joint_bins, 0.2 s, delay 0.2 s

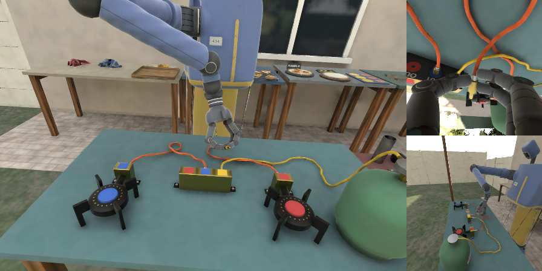R joints 102 30 -123 132 -51 -40 69, 640 -31 96, 49 23 -84, -39 92 3, 7, tips 0 -16 157, 15 13 160, -15 15 160. Torso joints 769. Base. Camera 1338 -171 575, -86 6 -51, 4 100 4

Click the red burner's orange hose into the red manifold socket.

128 147 127 103 129 187 124 0 128 128 128 128 128 128 128 128 128 127 128 128 128
